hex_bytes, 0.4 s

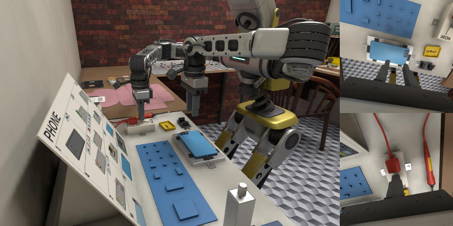R -111 349 794, 0 100 0, -31 0 95, 0. L 76 276 686, 0 100 0, -31 0 95, 36. Base. Camera 409, 0 39 92, 100 0 0

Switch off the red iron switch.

7FF800878800800800FFE7FC7FB7F9800800800AC2800800800
